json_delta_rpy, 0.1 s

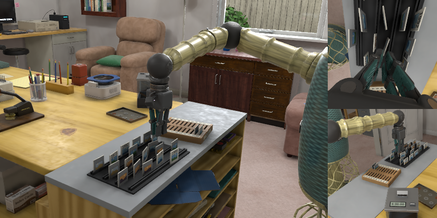R 653 149 93, -1 -1 -100, 97 -25 -1, 10. Camera 122 1116 550, 44 -84 -32, -88 -48 3

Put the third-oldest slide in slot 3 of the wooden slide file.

{"arm": {"position": {"x": 1.0, "y": 3.2, "z": -2.7}, "rotation": {"roll": 0.2, "pitch": -0.2, "yaw": -0.3}}}
